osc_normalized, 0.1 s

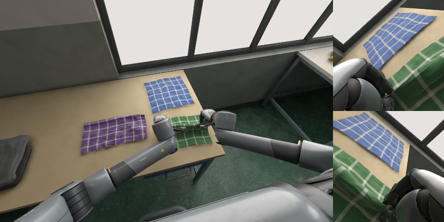R 516 -322 804, 1 0 -100, 100 -7 1, 0, tips 17 43 121, 24 57 125, 6 56 124, -13 52 121. L 539 -102 804, 2 0 -100, -100 7 -2, 0, tips 17 -46 120, 25 -60 124, 6 -58 124, -13 -54 121. Base. Head -14 52. Camera 144 -18 1493, 59 -15 -80, -24 -97 0

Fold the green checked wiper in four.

[0.015, -0.001, 0.073, 0.012, -0.013, 0.000, 1.00, 0.000, 0.000, 0.000, 0.000, 0.000, 0.000, 0.000, 0.000, 0.000, 0.000, 0.000, 0.000, 0.000, 0.003, 0.078, -0.009, -0.021, 0.010, 1.00, 0.000, 0.000, 0.000, 0.000, 0.000, 0.000, 0.000, 0.000, 0.000, 0.000, 0.000, 0.000, 0.000, 0.000, 0.000, 0.000, 0.000]
